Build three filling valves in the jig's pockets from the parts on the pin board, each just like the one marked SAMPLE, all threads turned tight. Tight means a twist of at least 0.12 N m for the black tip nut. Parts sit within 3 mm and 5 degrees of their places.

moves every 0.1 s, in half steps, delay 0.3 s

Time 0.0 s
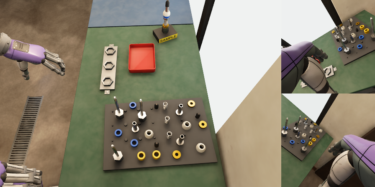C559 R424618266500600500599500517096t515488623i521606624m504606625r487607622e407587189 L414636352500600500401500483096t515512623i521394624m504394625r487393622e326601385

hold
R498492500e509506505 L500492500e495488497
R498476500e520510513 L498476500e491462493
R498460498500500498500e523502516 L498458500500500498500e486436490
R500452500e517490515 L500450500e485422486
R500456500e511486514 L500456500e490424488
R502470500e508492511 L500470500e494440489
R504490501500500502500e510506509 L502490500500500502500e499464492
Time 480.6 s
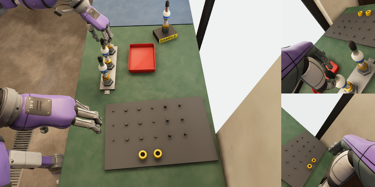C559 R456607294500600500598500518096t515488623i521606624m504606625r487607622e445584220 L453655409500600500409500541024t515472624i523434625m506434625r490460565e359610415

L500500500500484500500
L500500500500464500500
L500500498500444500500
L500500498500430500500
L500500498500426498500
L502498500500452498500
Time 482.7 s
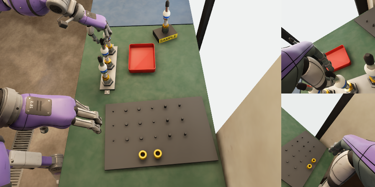C559 R456607294500600500598500518096t515488623i521606624m504606625r487607622e445584220 L453655409500600500402500482013t515468624i524441626m507439625r490460566e355610415

L500498500500520500500r500500497
L498500500500520500500
L500500500500520500500r500500497
L500500500500518500500
L500500500500518500500t500484494i498509496r500499497
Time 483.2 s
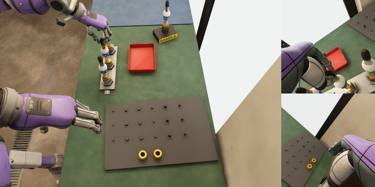C559 R456607294500600500598500518096t515488623i521606624m504606625r487607622e445584220 L453655409500600500400500497009t516465623i524442625m506441625r490460561e354610415

L500500500500516500500
L500500500500516500500
L500500500500514502500t498484494i498509497r500499499
L500500500500514502500
L500500498498514500500t497482493i498510497m500508496r500499499
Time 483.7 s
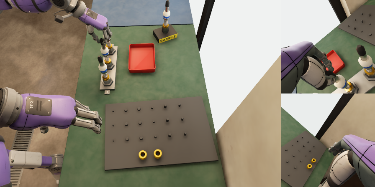C559 R456607294500600500598500518096t515488623i521606624m504606625r487607622e445584220 L453655409501600500401501513008t518465623i524442625m505442625r490459558e355610415

L498500500498514500500t497479492i498511496m500509495r500499499
L498500500500512500500t497477490i498513495m500511494
L498500500500512500500t497476489
L500500500500512500500
L500500500500512502500t496477490m500512494
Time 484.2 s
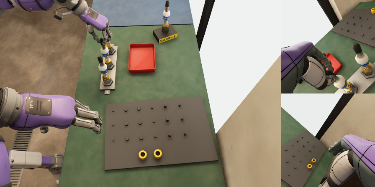C559 R456607295500600500598500518096t515488623i521606624m504606625r487607622e445584220 L453655409500600500403500525008t518465623i524442625m505442625r490457556e356610415

L500500498500510502500
L500500500500510500500
L500500500500510500500
L500500500500508500500t494477490i496513494
L498500498500506500500
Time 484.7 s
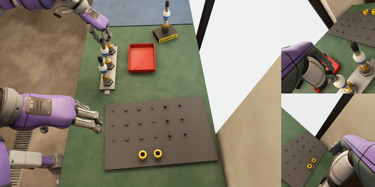C559 R456607294500600500598500518096t515488623i521606624m504606625r487607622e445584220 L453655409500600500406500534007t519464623i525442625m505443624r490457556e358610415

L498500500500506502500
hold
L500500500t492478490i498515494
hold
hold
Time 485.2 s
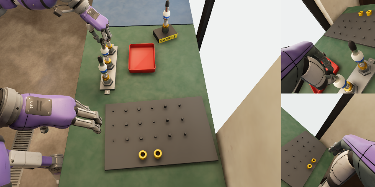C559 R456607294500600500598500518096t515488623i521606624m504606625r487607622e445584220 L453655409500600500408500540007t519464623i523441625m504443624r490457556e358611415

Lt495488496i499507498m501506497
Lt501500500i499500500m500501500
Lt500501500i499499500m500499500
Lt500501500i499498500m500498500
Lt499502500i500498500m500497500
Lt499503500i500498500m500497500
Lt499504500i500497500m500496500
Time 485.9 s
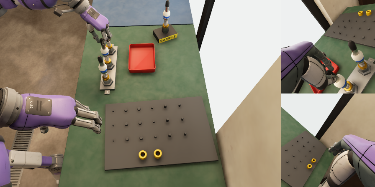C559 R456607294500600500598500518096t515488623i521606624m504606625r487607622e445584220 L453655409500600500408500540009t520465624i523439625m504442625r490457556e359611415

hold
Li500499500
Lt498502500m501498500r500502504
Lt497502500i500499500r500501505
Lt497502501m501498500r500500506
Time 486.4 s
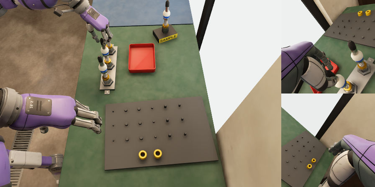C559 R456607294500600500598500518096t515488623i521606624m504606625r487607622e445584220 L453655409500600500409500540019t519470624i523435625m504436625r490457556e359611415

Lt498501501m501499500r500501506
hold
Lt499500500r500501503
L500500500500498500500
L502500500500492498500
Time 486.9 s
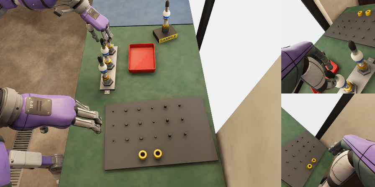C559 R456607294500600500598500518096t515488623i521606624m504606625r487607622e445584220 L453655409500600500409500540023t516472624i523435625m506434625r490459564e359611415

L502500500500476498500
L500500500500454500500
L500500500500438500500
L502500498500432500500
L502498498500446500500
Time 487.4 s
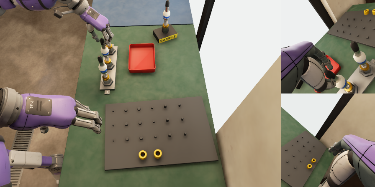C559 R456607294500600500598500518096t515488623i521606624m504606625r487607622e445584220 L453655409500600500404500529023t515472624i523434625m506434625r490460566e358610415

L502498500500472500500
hold
hold
hold
Lt500495500i500504500m500504500
